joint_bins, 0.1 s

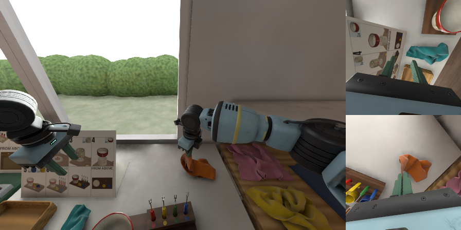R joints 119 19 -97 82 89 -83 12, 572 -73 168, 12 -1 -99, 78 -62 10, 2. L joints 131 70 -91 119 97 -93 -42, 440 335 263, 14 -3 -99, -99 3 -14, 42. Torso joints 429. Base. Head 0 29. Camera 193 0 576, 88 0 -48, 0 -100 0

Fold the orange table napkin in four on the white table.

125 121 126 121 128 130 130 0 128 129 128 128 128 128 127 97 128 128 128 128 128 128
